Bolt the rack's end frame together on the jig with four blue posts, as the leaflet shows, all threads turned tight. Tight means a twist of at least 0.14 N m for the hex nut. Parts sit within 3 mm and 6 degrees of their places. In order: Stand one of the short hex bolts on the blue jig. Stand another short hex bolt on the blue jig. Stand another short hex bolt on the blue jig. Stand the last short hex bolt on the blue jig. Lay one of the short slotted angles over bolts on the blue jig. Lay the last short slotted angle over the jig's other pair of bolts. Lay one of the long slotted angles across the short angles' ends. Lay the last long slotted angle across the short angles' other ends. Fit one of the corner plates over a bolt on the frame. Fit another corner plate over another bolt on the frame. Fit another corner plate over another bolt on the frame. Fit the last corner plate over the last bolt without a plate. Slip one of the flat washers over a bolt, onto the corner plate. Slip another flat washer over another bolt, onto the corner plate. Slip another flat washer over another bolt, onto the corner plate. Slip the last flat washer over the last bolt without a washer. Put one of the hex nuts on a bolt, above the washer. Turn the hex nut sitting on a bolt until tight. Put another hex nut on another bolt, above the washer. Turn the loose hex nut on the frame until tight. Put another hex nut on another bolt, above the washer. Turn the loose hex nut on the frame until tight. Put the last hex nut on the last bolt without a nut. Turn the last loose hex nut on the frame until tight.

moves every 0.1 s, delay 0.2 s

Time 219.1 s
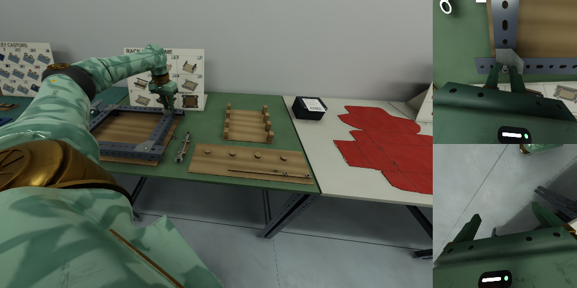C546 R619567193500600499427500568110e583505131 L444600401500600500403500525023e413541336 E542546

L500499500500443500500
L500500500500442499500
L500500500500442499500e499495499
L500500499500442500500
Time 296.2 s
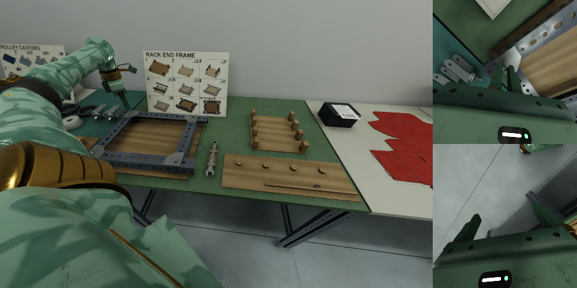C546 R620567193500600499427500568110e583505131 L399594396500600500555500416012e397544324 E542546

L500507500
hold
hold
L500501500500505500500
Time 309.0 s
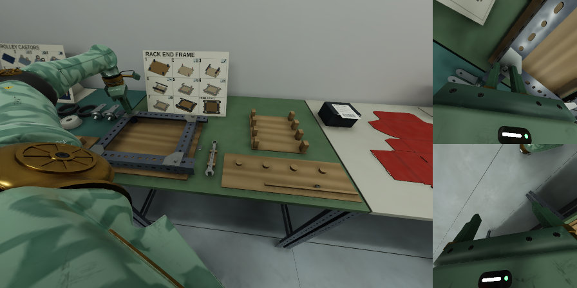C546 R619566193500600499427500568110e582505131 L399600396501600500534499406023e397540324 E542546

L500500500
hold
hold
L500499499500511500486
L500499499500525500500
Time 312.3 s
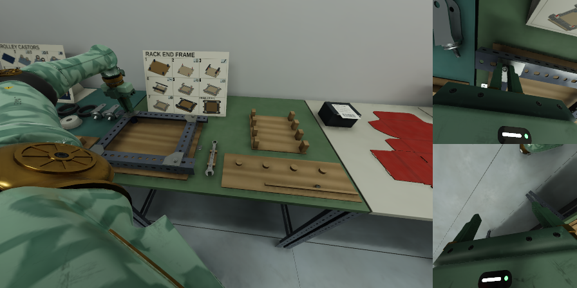C546 R619566193500600499427500568110e582505131 L399600396501600500599499486012e397540324 E542546

hold
L500500499500498500511
L500500499499488500500
L500499499499476500500
L500499500500461500500
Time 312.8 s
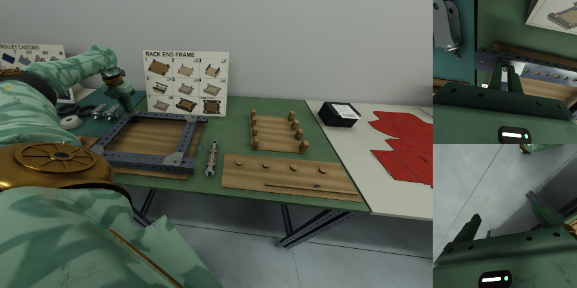C546 R619566193500600499427500568110e582505131 L399600396501600500599499486023e397540323 E542546

L500499500500449500500
L500499500500443500500
L500500500500442500500
L500500500500442500500
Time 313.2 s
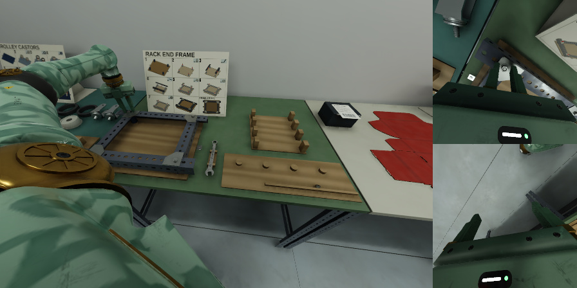C546 R619566193500600499427500568110e582505131 L399600396500600500593500537023e397540324 E542546

L500499499500442500500
L500499499500442500500
L500499500500442499500
L500500500500442499500
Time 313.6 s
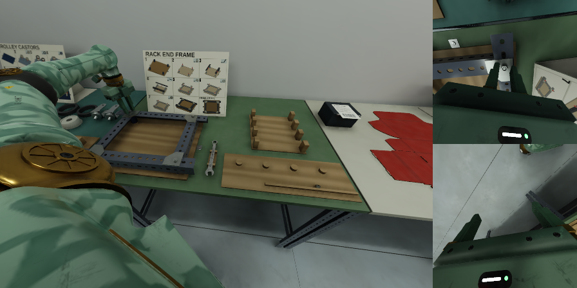C546 R619566193500600499427500568110e582505131 L399600396500600500534500594023e397540324 E542546

L499500499499443500500
L499500499499443500500
L500500500500442500500
L500500500500442500500
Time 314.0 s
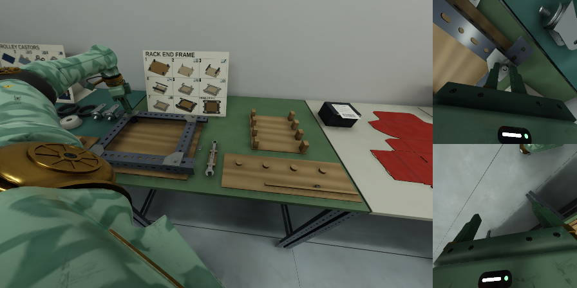C546 R619566193500600499427500568110e582505131 L399600396501600500453501588023e397540324 E542546

L500499500500443500500
L500499500500442500500
L500499500500442500500
L500499499500442499500
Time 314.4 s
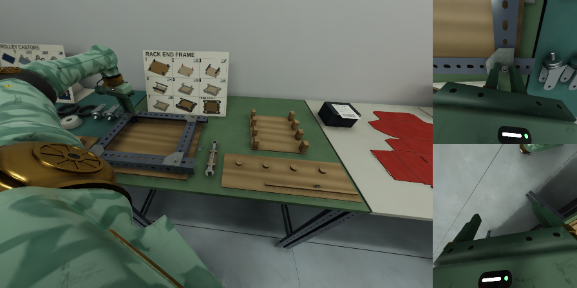C546 R619566193500600499427500568110e582505131 L399600396500600500403500525023e397539324 E542546

L500500499500443499500
L500500500500442500500
L500499500500442500500
L500499500500442500500e499503500
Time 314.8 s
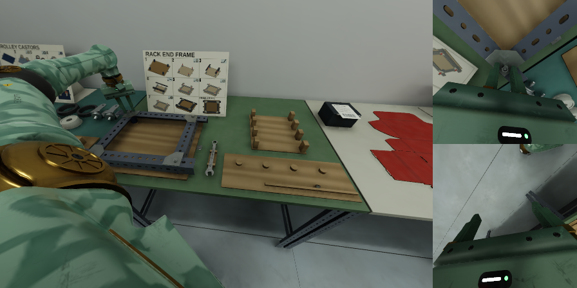C546 R619566193500600499427500568110e582505131 L399600396500600500417500445023e397539324 E542546

L500499500500442499500
L500500500500442499500
L499500499500446500500
L500499500500465500500
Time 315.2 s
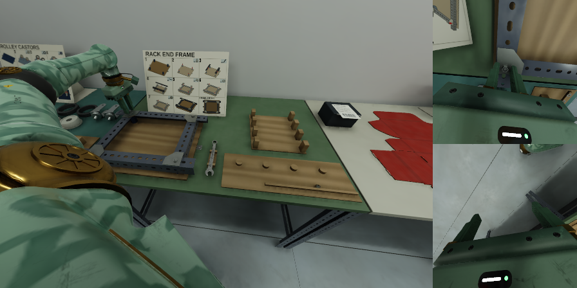C546 R619566193500600499427500568110e582505131 L399599396501600500485500401023e397540324 E542546

L500499500500487500500
L500500500
hold
L500500499500502500486
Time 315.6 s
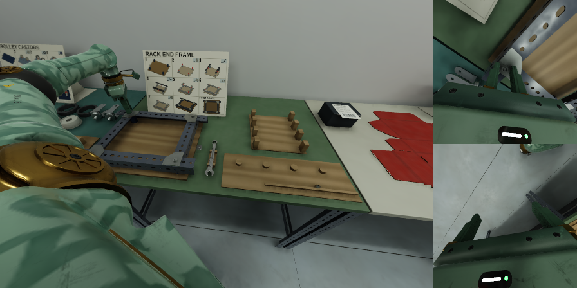C546 R619566193500600499427500568110e582505131 L399600396501600500537499407023e397539324 E542546

L500500499500512500500
L500500500500524500500
L500500500500540500500
L500500500500551500500
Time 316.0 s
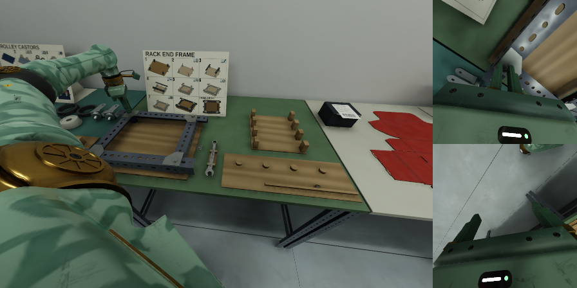C546 R619566193500600499427500568110e582505131 L399600396501600500531499405012e397539324 E542546

L500500500500556500500
L500500500500558500500
L500500500501558500500
L500500500501557500500
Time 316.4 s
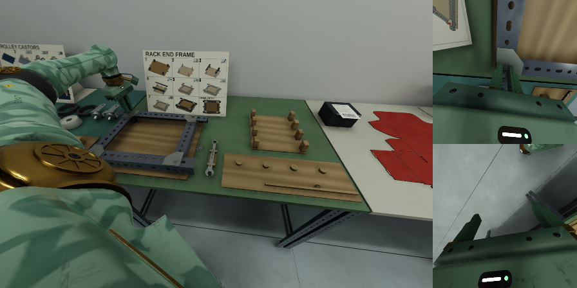C546 R619566193500600499427500568110e582505131 L399600396501600499464499407012e397539324 E542546

L500500500500558500500
L500500501500558500500
L500500501500558500500
L500500501501557500500
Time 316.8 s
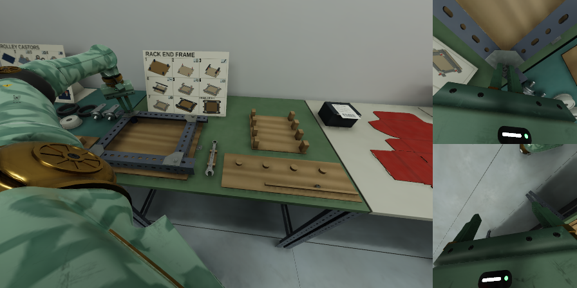C546 R619566193500600499427500568110e582505131 L399600396501600499407500464012e397539324 E542546

L500500501501557500500
L500500500501557500500
L501500500500558500500
L501500500500558500500
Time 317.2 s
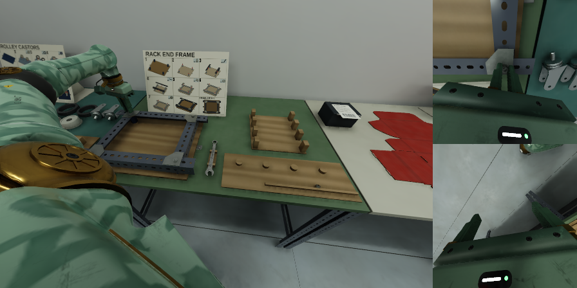C546 R619566193500600499427500568110e582505131 L398600396501600499411501545012e397540324 E542546

L501500500501557500500
L501500500501558500500
L501500500500558500500
L501500500500558500500
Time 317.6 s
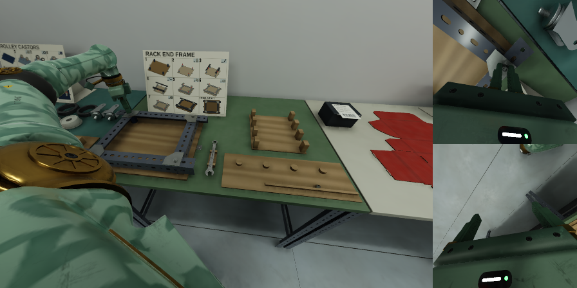C546 R619566193500600499427500568110e582505131 L398600396501600500473501596012e397539324 E542546

L501500500500558500500
L501500500500558500500
L501500500500558500500
L501500499501558499500
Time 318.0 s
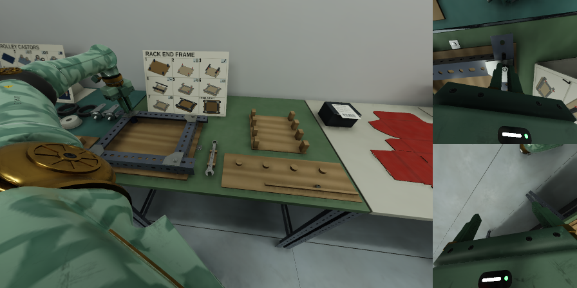C546 R619566193500600499427500568110e582505131 L398600396500600499554500584012e397540324 E542546

L501500499500558499500
L501500499500554500500
L501500499500534500500
L500500499500513500500
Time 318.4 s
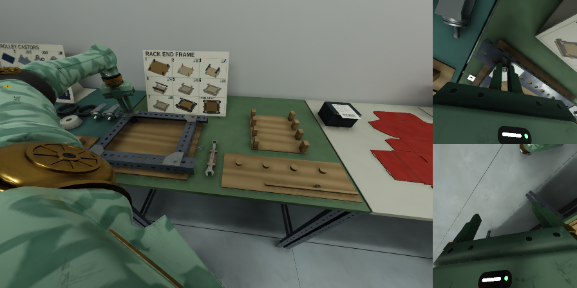C546 R619566193500600499427500568110e582505131 L399600396501600500599499517012e397540324 E542546

hold
hold
L500500499500488499511
L500499499500475499500
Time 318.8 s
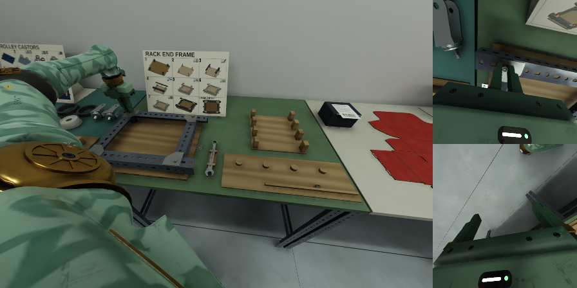C546 R619566193500600499427500568110e582505131 L399600396500600500599500486012e397540324 E542546

L500499499500460500500
L500499500500449500500
L500500500500443500500
L500499500499442500500
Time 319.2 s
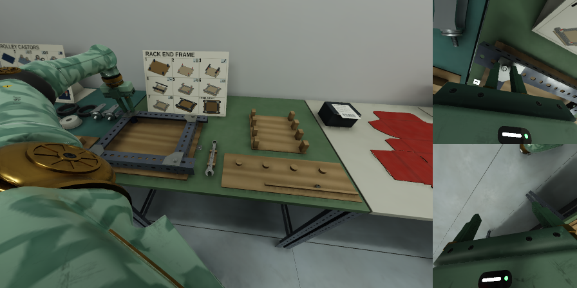C546 R619566193500600499427500568110e582505131 L399600396501600500598499519023e397539323 E542546

L500499500499442500500
L500500500500442500500
L500500499500442500500
L500499499500442499500
